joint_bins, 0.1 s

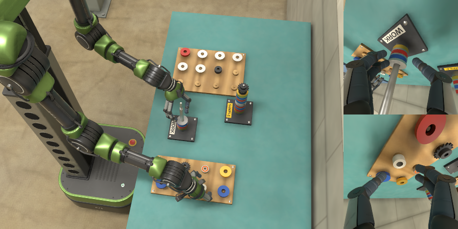R joints 14 11 78 2 -49 -138, 622 -290 63, 23 41 -88, -70 70 14, 62, tips 0 -40 146, 12 39 147, -12 39 147. L joints -28 -6 100 -27 -63 -89, 484 12 75, 23 -43 -87, 70 70 -16, 51, tips 0 34 145, 12 -37 146, -12 -31 146. Torso joints 764. Base. Camera 672 -815 1604, -13 47 -87, 99 16 -6

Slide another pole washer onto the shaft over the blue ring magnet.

128 128 128 128 128 128 126 128 128 128 128 128 128 128 128 128 139 121 134 131 134 119 130 128 127 128 128 128 128 128 130 128 128 128 128 128
